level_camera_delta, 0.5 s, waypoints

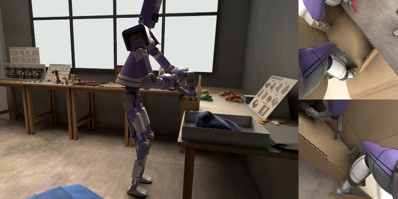R 278 335 1455, -9 94 -34, 97 0 -25, 94, tips 15 -7 124, 24 103 125, 6 101 125, -11 40 65. L 369 336 1623, 27 88 38, 5 -41 91, 53, tips 21 -36 124, 21 -50 117, 0 -158 95, -10 -38 61. Base. Camera 1165, 0 20 98, 100 -2 0

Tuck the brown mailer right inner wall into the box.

R505447505517487499485t500500500i500484500m500484500r500501501 L499496500506499500487t494510501i503481508m506564530r500498506 B500500500
